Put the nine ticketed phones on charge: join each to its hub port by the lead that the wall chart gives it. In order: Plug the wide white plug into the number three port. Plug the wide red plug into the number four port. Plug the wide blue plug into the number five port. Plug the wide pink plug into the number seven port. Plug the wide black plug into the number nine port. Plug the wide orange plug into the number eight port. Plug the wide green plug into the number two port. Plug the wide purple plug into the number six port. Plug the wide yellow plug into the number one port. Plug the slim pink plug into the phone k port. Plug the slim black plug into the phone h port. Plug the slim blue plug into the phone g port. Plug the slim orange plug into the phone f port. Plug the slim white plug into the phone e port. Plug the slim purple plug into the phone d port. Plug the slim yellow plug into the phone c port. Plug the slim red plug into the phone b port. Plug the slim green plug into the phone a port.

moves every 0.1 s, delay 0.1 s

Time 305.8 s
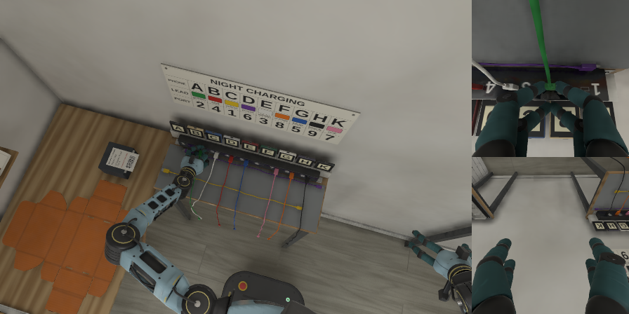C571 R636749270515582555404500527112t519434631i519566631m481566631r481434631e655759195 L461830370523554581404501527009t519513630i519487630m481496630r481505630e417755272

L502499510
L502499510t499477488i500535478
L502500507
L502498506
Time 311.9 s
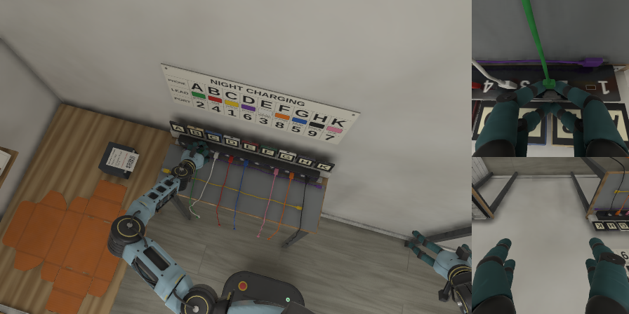C571 R636749270516582555404500527112t519434631i519566631m481566631r481434631e655759195 L462829373527560575406501533009t519512629i519487631m481496630r481505630e420751277

hold
L503499508
L503499509
hold
L503499510
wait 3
L503499507
L502499505
L501499502
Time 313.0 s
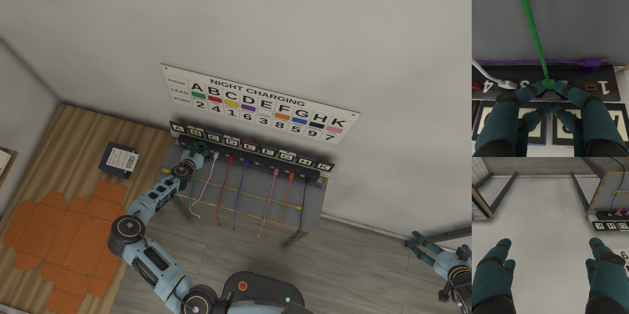C571 R636749270516582555404500527112t519434631i519566631m481566631r481434631e655759195 L462829373527560575406501533009t519512629i519486631m481496630r481505630e421751277

L501499499
L500499498
L500499498
L500499498
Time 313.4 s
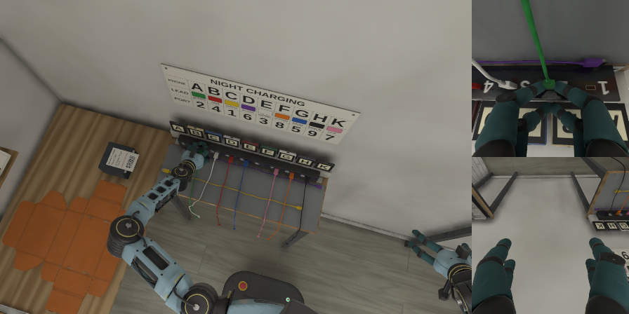C571 R636749271516582555404500527112t519434631i519566631m481566631r481434631e655759195 L462829373527560576406501533009t519512629i519486631m481496630r481505630e420751276

hold
hold
hold
L500499498
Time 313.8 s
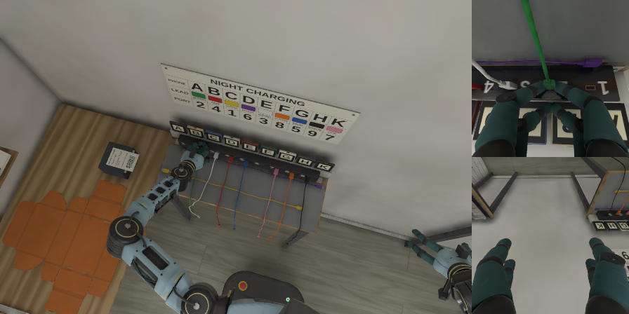C571 R636749271516582555404500527112t519434631i519566631m481566631r481434631e655759195 L462829373527559576406501533009t519512629i519486631m481496630r481505630e419752276

hold
hold
hold
hold
hold
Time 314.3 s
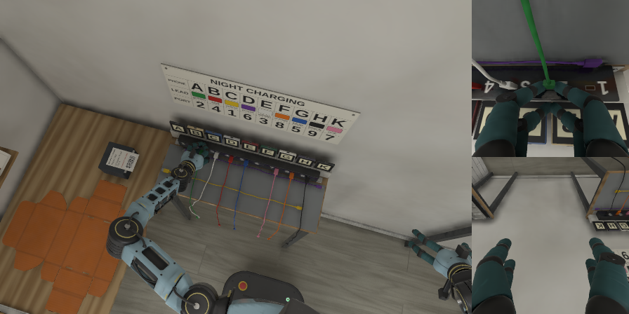C571 R636749271516582555404500527112t519434631i519566631m481566631r481434631e655759195 L462829373527559576406501533009t519512629i519486631m481496630r481505630e419752275

L500499498
hold
hold
hold
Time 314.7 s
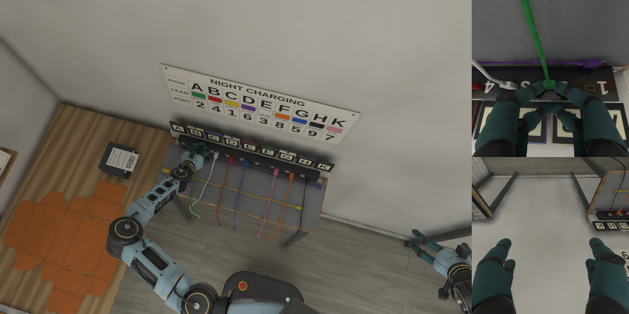C571 R636749271516582555404500527112t519434631i519566631m481566631r481434631e655759195 L462829372527559576406501533009t519512629i519486631m481496630r481505630e419752275

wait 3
L501499500
L501499502
L502499503
L502498505
L502498506
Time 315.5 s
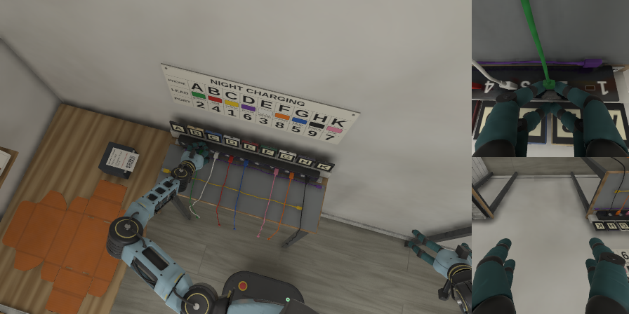C571 R636749271516582555404500527112t519434631i519566631m481566631r481434631e655759195 L462829373527559576406501533009t519512629i519486631m481496630r481505630e419752276

L502498507
L502499505
L501499502
L501500500
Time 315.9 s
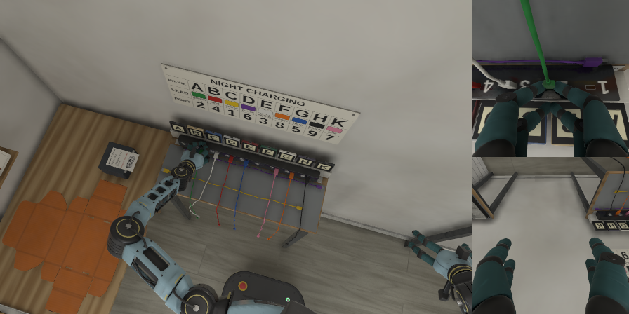C571 R636749270516582555404500527112t519434631i519566631m481566631r481434631e655759195 L462829373527559576406501533009t519512629i519486631m481496630r481505630e420752276

L500500499
Li499536478
L501499499i499536478
Li499536478
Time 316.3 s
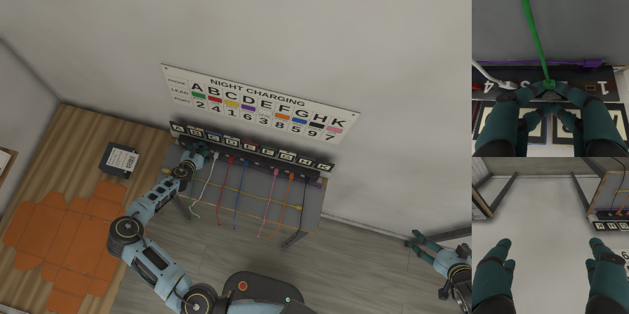C571 R636749271516582555404500527112t519434631i519566631m481566631r481434631e655759195 L462829373527559576406501533009t519512629i519486631m481496630r481505630e419752276

Li499536478
L501499500i499536477
Li499536477
Lt500483492i499528484m500526483r500475484
Lt500494498i500510496m500509495r500491496
Lt500501500i500499500m500499500r500501500
Lt500502500i500497500m500498500r500502500
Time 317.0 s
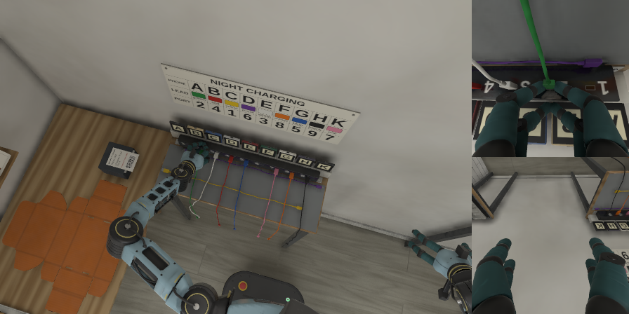C571 R636749271516582555404500527112t519434631i519566631m481566631r481434631e655759195 L462829373527559576406501533010t519512629i519486631m481495630r481506630e419752276

Li500498500
hold
L500499499
L499499496i500502500
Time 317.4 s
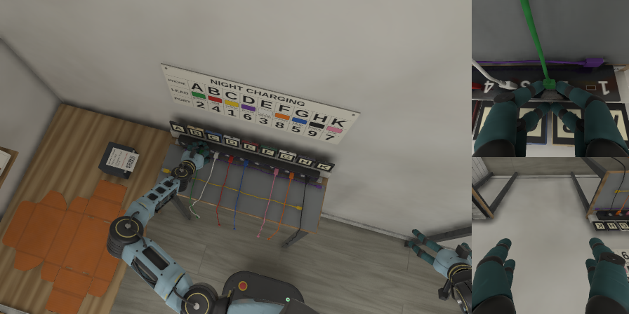C571 R636749271516582555404500527112t519434631i519566631m481566631r481434631e655759195 L463829373527559576406501533015t519515630i519483631m481493631r481508630e419752276

L498499492
L497500490
L497500489
L498500491
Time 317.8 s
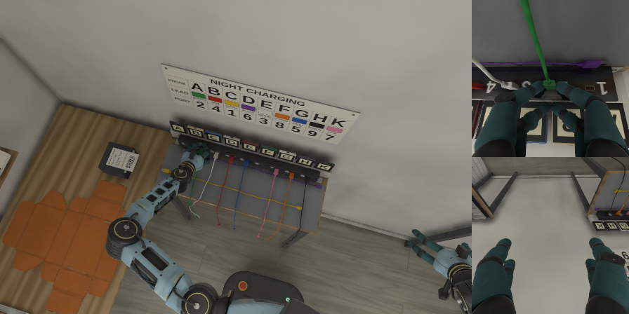C571 R636749271515582555404500527112t519434631i519566631m481566631r481434631e655759195 L462829371527559576406501533015t519515630i519484631m481493631r481508630e418752274

hold
Li500502499
Lt500500499
L500499499t500503502i500501500m500503501r500497501
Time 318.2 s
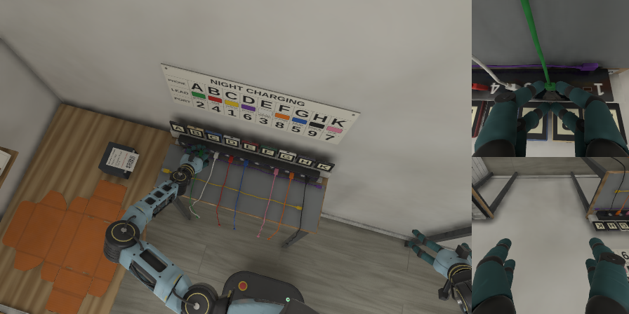C571 R636749271516582555404500527112t519434631i519566631m481566631r481434631e655759195 L462829369527559576406501533014t519515630i519484631m481493631r481508630e417752273

hold
Lt500503501m500503500
Lt500495498i500509497m500509496r500492496
Lt500484493i500523489m500523486r500478487
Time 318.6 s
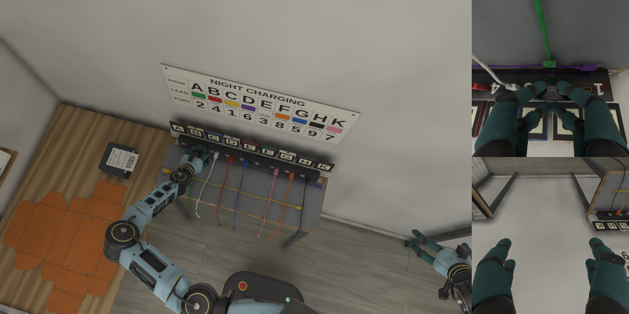C571 R636749271516582555404500527112t519434631i519566631m481566631r481434631e655759195 L462829369527559576406501533016t519517631i519485631m481494632r481507632e417752273

Lt500496500i500505500m500502499r500497499
Lt500500502i500500502r500498500
Lt500502503i500497504
Lt500498501i500501502
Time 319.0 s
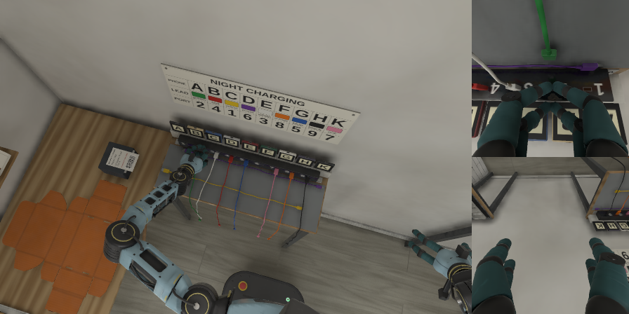C571 R636749271516582555404500527112t519434631i519566631m481566631r481434631e655759195 L462829369527559576406501533001t519511630i519494629m481494632r481507631e417752273

Lt500496500i500503501
Lt500496500
Lt500496500
Lt500496500
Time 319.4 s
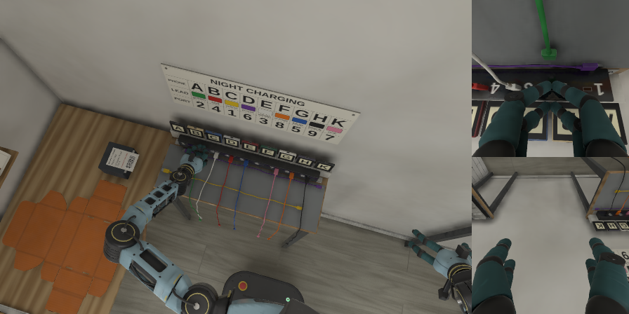C571 R636749271516582555404500527112t519434631i519566631m481566631r481434631e655759195 L462829369527559576406501533000t519509631i519495631m481493632r481507632e417752273

Lt500495497i500510495m500511495r500489495
Lt500492496i500515493m500516493r500484493
Lt500497499i500507497m500508497r500492497
Lm500507497r500493497
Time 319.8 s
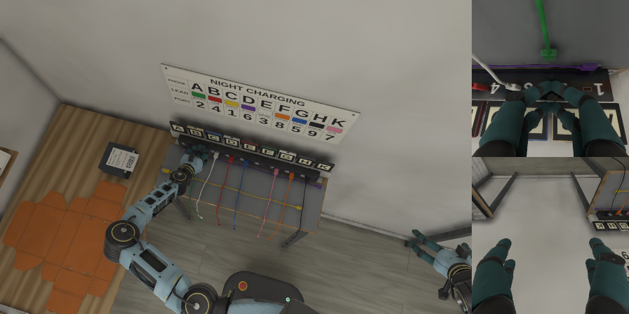C571 R636749271516582555404500527112t519434631i519566631m481566631r481434631e655759195 L462829369527559576406501533000t519507630i519496631m481494632r481506632e417752273

Lt500498499i500505498m500506497r500494497
hold
Lm500506497r500494497
Li500504498r500495497
L499499497498499501500t500502499i500499498m500500498r500500498
L498499493496498502500t500509500i500489499m500490499r500510499e500495500
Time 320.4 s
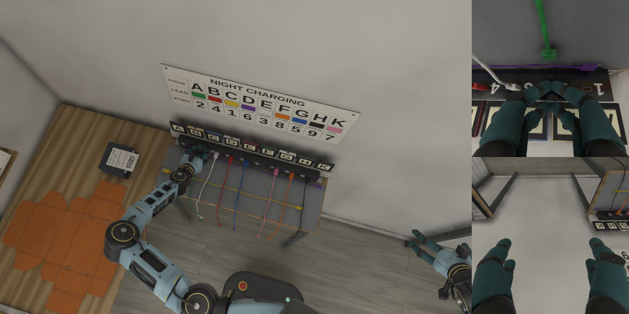C571 R636749271516582555404500527112t519434631i519566631m481566631r481434631e655759195 L462829369527559576406501533000t519508631i519495631m481494632r481506631e417752273

L497499489492497503500t500514501i500483500m500484500r500516500e499491500
Re500501501 L496500484489496504500i500484501m500485501e499488499
L496502482488496505500m500490500e500489499
L495505482488497505500e501491500
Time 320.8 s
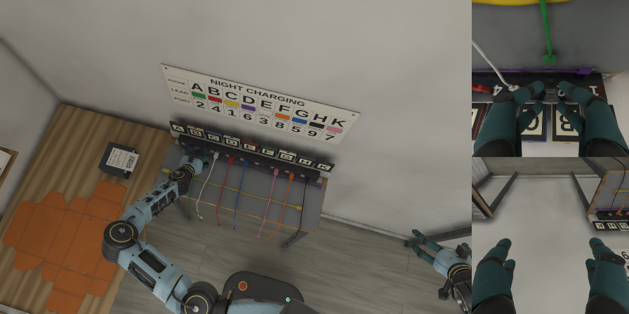C571 R636749271516582555404500527112t519434631i519566631m481566631r481434631e655759195 L460829366522566572404501529024t519521631i519481631m481480631r481520631e417750272

L496508484489498504500e500495500
L496509485491499503500
L498508488493500502500t500499500i500501500m500501500r500499500
L498505492i500501500
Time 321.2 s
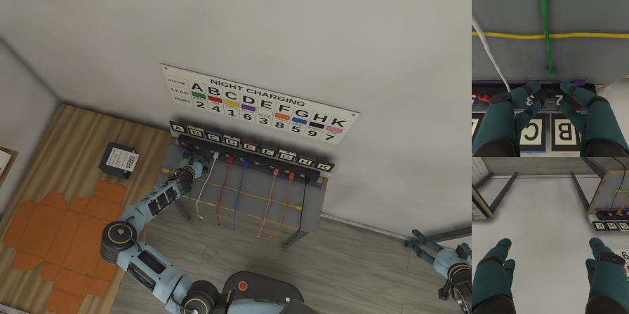C571 R636749271516582555404500527112t519434631i519566631m481566631r481434631e655759195 L459832361518575564404500527028t519522632i519478631m481477631r481522631e416748272

hold
L499501497
hold
hold
hold
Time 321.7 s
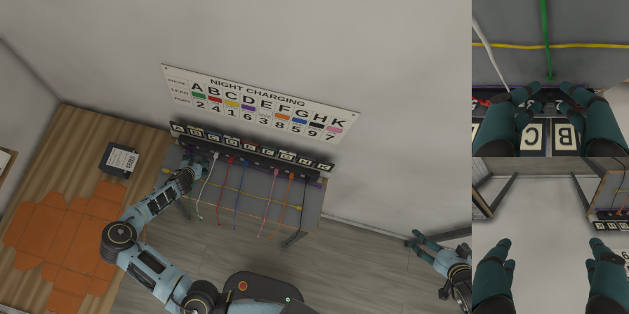C571 R636749271516582555404500527112t519434631i519566631m481566631r481434631e655759195 L459833360518576562404500527027t519521631i519479631m481479631r481521631e416748271

L500502500
L501504501e501504504
L501507502e502505506
L502508503e504505507
L502508502e504504507
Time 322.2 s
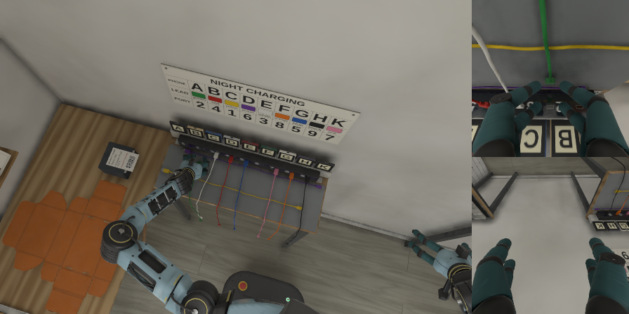C571 R636749271515582555404500527112t519434631i519566631m481566631r481434631e655759195 L459835360517576562404500527027t519521631i519479631m481479631r481521631e417748272

L501506502e503504505
Le501504502
L500501500
L500500499499500500500
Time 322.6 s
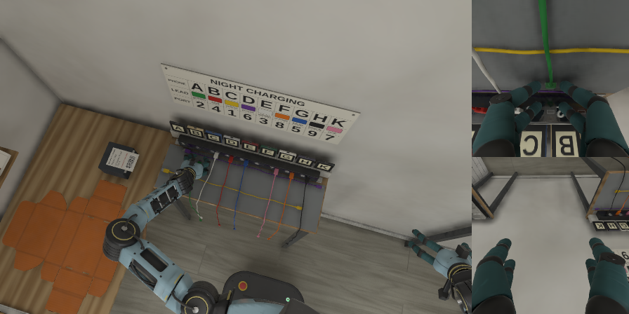C571 R636749271515582555404500527112t519434631i519566631m481566631r481434631e655759195 L459837361518576562404500527027t519521631i519479631m481479631r481521631e418750274

hold
L500500499
Lt500494500i500506500m500505500r500495500
hold
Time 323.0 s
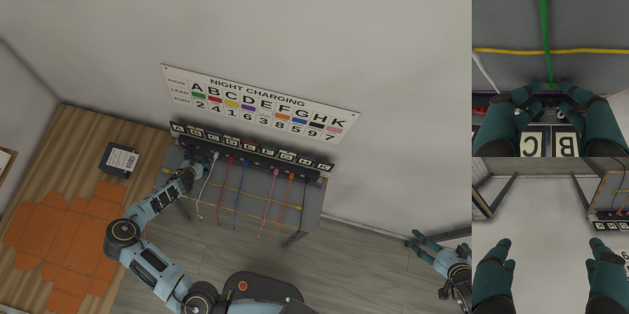C571 R636749271515582555404500527112t519434631i519566631m481566631r481434631e655758194 L459837361518577562404500527027t519521631i519479631m481479631r481521631e418750274

Lt500494500r500495500
Lt500494500i500506500m500505500r500495500
Lt500494500i500506500m500505500r500495500
Lt500496499i500503500r500495500
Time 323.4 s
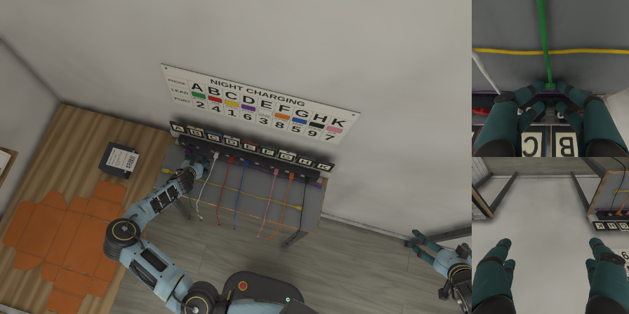C571 R636749271515582555404500527112t519434631i519566631m481566631r481434631e655758194 L459837361517577561404500527015t519515632i519484631m481484631r481516631e418750274

L500500499t500499499i500500499m500505500r500495500
Lm500505500r500495500
Lm500505500r500495500
Lm500505500r500495500
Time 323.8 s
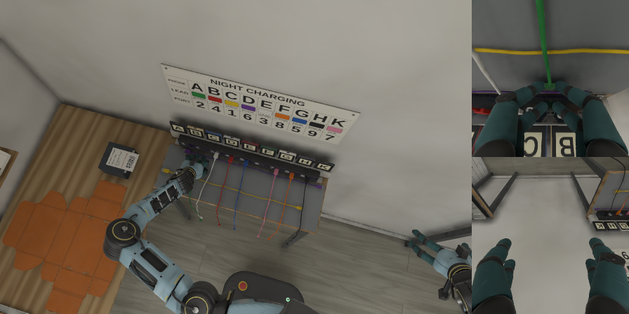C571 R636749271515582555404500527112t519434631i519566631m481566631r481434631e655758194 L459837361518577561404500528013t519514632i519485632m481488631r481511631e418750274

Lm500505500r500495500
Lt500495499i500507498m500505498r500494498
Lt500486494i500521491m500518490r500481489
Lt500478488i500533481m500529479r500470478
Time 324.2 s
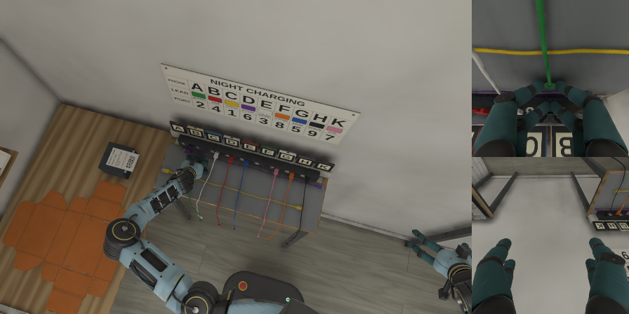C571 R636749271516582555404500527112t519434631i519566631m481566631r481434631e655758194 L459837361518577561404500528014t519514631i519484631m481493631r481506632e418750274

Lt500478488i500533481m500529479r500470478
Lt500485493i500524488m500521487r500479487
Lt500491496i500518492m500514492r500486492
hold
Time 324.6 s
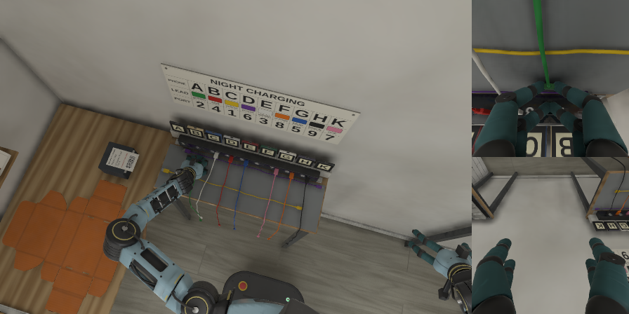C571 R636749271515582555404500527112t519434631i519566631m481566631r481434631e655758194 L459837361518577561404500527010t519511630i519486631m481495630r481505630e418750274

hold
Li500517492
hold
hold
hold
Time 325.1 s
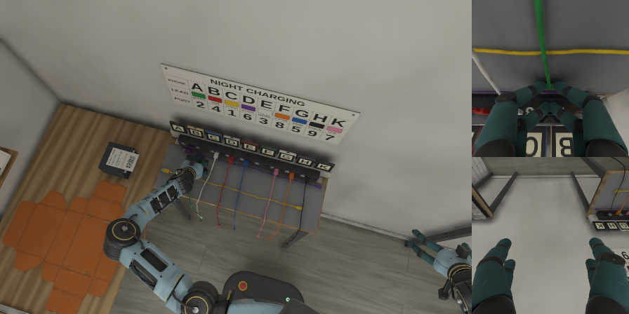C571 R636749271516582555404500527112t519434631i519566631m481566631r481434631e655758194 L459837361518577561404500527011t519512630i519486631m481494630r481505630e418750274

hold
L500497499502500499500
L500494499504500499500
L500491500508500498500
L500490501511500497500
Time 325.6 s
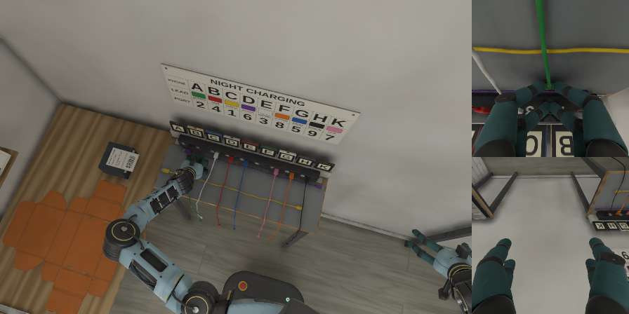C571 R636749271515582555404500527112t519434631i519566631m481566631r481434631e655758194 L459837361518576563404500528011t519512630i519486631m481494630r481505630e417750273

L500490502513499496500
L500491503515500496500
L500492503515500496500t500489495i500519491m500516491r500483490
L500493503515500496500
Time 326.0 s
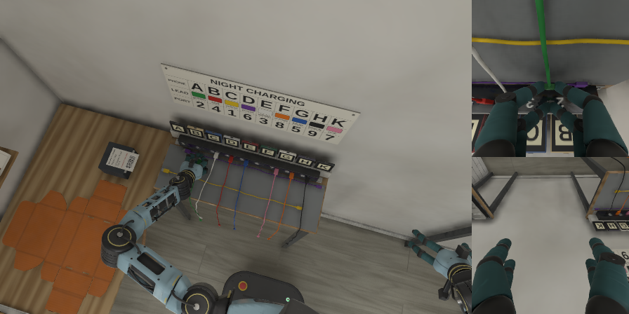C571 R636749271515582555404500527112t519434631i519566631m481566631r481434631e655758194 L459834362520567572404500527011t519512630i519486631m481494630r481505630e415753269

L501494502513500496500t500486494i500523489m500519489r500480488
L501495502510500497500t500484493i500526486m500523486r500477485
Lt500482491i500529483m500526483r500474482
Lt500487495i500522489m500518489r500481489
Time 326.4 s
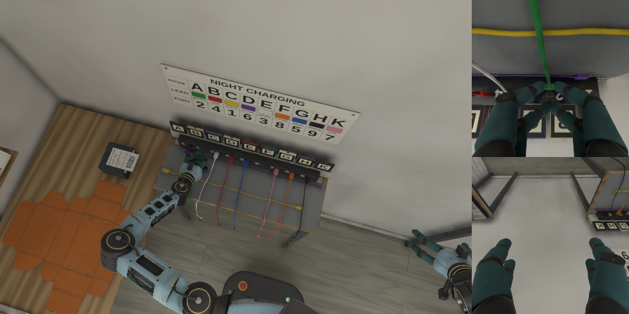C571 R636749271515582555404500527112t519434631i519566631m481566631r481434631e655758194 L460832363522555580404500527010t519512630i519486631m481494630r481505630e414756267

L500499500502501499500t500490497i500517493m500514493r500486493
L500499499
Lt500490496r500486492
hold
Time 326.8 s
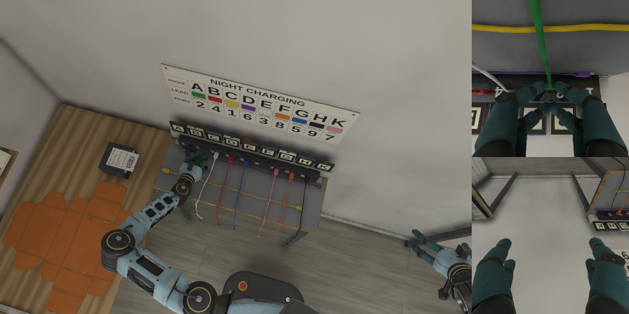C571 R636749271516582555404500527112t519434631i519566631m481566631r481434631e655758194 L460831364523552582404500527011t519513631i519486631m481494630r481505630e414757267

hold
L501498501
L501497504501500500500
L502495507502500500500
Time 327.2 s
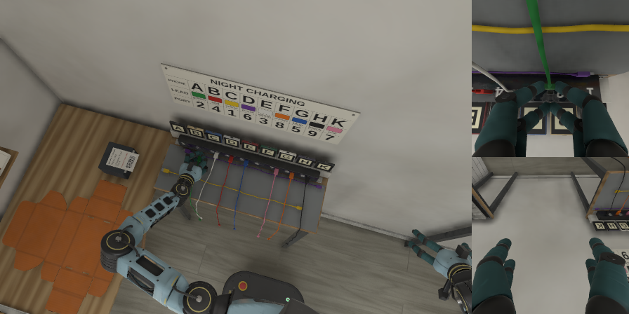C571 R636749271516582555404500527112t519434631i519566631m481566631r481434631e655758194 L460831364524552582404500528011t519512631i519486631m481494630r481505630e414757267

L503494509
L503494510502500501500
L502496509
L502498507
